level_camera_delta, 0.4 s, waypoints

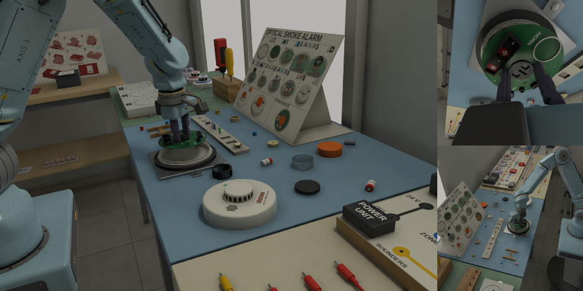R -131 315 845, 0 100 0, 44 0 90, 36. Base. Camera 384, -4 38 92, 100 9 0

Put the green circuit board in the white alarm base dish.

R505515490500488498492
